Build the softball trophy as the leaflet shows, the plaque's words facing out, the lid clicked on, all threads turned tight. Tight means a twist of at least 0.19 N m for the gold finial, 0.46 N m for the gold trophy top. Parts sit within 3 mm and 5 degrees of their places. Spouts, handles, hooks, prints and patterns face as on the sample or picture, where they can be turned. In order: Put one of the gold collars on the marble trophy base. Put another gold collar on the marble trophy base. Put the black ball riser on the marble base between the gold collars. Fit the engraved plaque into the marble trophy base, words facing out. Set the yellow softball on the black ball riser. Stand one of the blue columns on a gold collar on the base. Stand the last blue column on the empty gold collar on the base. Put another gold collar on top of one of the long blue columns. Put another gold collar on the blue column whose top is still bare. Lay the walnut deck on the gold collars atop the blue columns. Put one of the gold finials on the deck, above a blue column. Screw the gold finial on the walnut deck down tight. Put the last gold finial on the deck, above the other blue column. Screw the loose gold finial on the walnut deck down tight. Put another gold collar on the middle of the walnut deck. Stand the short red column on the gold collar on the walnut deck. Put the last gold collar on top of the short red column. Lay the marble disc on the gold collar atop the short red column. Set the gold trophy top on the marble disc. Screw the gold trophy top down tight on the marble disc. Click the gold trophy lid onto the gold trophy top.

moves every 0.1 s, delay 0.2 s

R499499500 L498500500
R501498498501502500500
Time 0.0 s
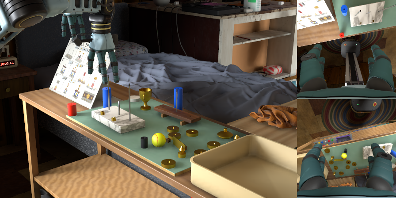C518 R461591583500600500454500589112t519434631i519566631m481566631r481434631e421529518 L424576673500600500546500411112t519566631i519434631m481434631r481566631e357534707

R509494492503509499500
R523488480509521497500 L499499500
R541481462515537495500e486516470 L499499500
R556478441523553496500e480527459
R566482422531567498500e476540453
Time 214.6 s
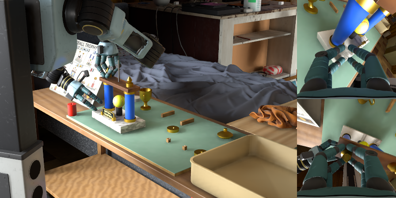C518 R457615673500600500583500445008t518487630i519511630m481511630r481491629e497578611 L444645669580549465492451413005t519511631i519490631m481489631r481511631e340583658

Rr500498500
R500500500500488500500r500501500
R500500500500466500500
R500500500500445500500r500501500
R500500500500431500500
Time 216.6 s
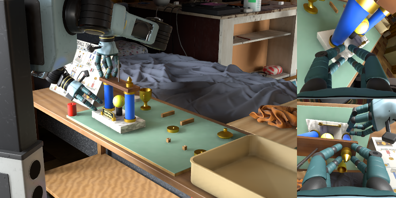C518 R457615674500600500426500567020t518482631i519518631m481518631r481482631e504565613 L444646669580549465492451413005t519511631i519490631m481489631r481511631e339583658

R500500500499422500500e502489502
R500500500499422500500
R500500500500422500500
R500500499500421500500
R500500499500421500500
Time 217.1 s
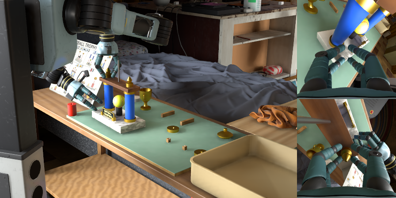C518 R457615674500600500404500472020t518482631i519518631m481518631r481482631e505561614 L444646669580549465492451413005t519511631i519490631m481489631r481511631e340583658

R500500500500421500500
R500499500500422500500
R500499500500422500500e501491502
R500500499500422500500 Lm500482505
R500500500500434500500
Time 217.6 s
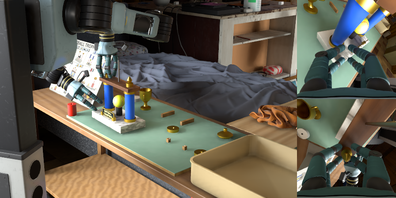C518 R457615674500600500475500403020t518482631i519518631m481518631r481482631e505559615 L444646669580549465492451413005t519511631i519490631m481489631r481511631e340583658

R500500500500455500500
hold
hold
hold
hold
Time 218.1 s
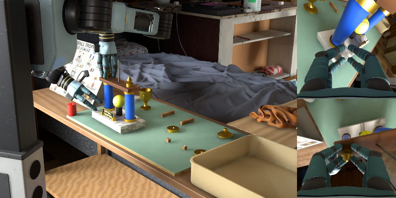C518 R457615674500600500542500409020t518482631i519518631m481518631r481482631e505557615 L444646670580549465492451413005t519511631i519490631m481489631r481511631e340583658

hold
Rt500504500i500495500m500495500r500505500 Lm500481504
hold
Rt500505500i500495500m500495500r500505500
Rt500505500i500495500m500495500r500505500
Rt500505500i500495500m500495500r500505500
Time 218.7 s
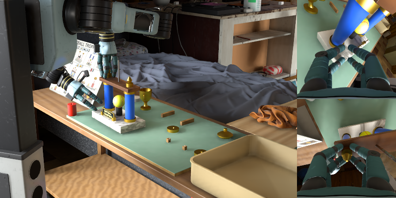C518 R457615674500600500543500410013t518486631i519515631m481514631r481486631e505557615 L444646670580549465492451413005t519511631i519490631m481489631r481511631e340583658

Rt500505500i500495500m500495500r500505500
Rt500505500i500495500m500495500r500505500
Rt500505500i500495500m500495500r500505500
Rt500505498i500492497m500492497r500508497
Rt500513493i500479489m500480489r500520489
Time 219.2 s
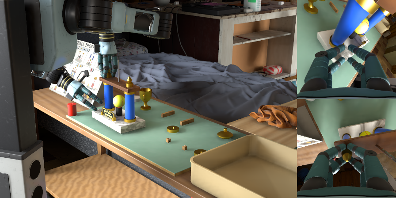C518 R457615674500600500543500410000t518492631i519509632m481508631r481492631e505557615 L444646670580549465492451413005t519511631i519490631m481489631r481511631e340583658

Rt500518490i500472483m500473484r500527484
Rt500520489i500470480m500470480r500530480
R500499499500512500500t500522487i500467476m500467476r500533476
R500499499500534500500m500469477
R500499499500555500500t500519488
R500499499500569500500e500503499
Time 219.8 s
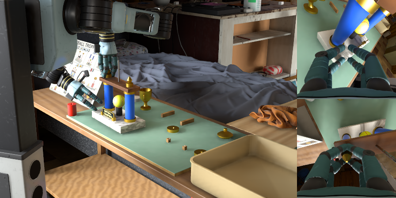C518 R457615674500600500541499409000t519498629i519504630m481503630r481497630e505557615 L444646670580549465492451413005t519511631i519490631m481489631r481511631e339583658

R500499500501575500500t499521485i500465472m500466472r500534472
R500499500501577500500t499524483i500462467m500463468r500537468
R500499500500578500500t499526481i500459462m500460463r500540463 Lm500480503
R500499499500578500500t499526481
R500499499500579500500
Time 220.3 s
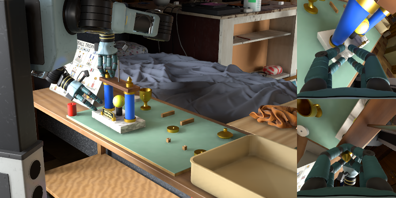C518 R457615674500600500462500408000t519498629i519505631m481504630r481497630e505558614 L444646670580549465492451413005t519511631i519490631m481489631r481511631e339583658

R499499499500579500500i500458461r500539463
R499499499500579500500e498505500
R499499499500578500500 Lm500480505
R499499500500578500500
R499499500500578500500i500458460
